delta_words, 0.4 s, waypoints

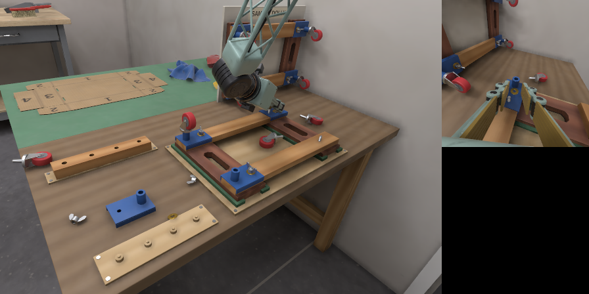R 230 412 945, 54 51 67, 78 0 -63, 34. Base. Camera 1297, 4 54 84, 100 -7 0

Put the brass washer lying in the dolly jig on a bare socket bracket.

R right 7 down 8 away 10 ccw 1 B500500500
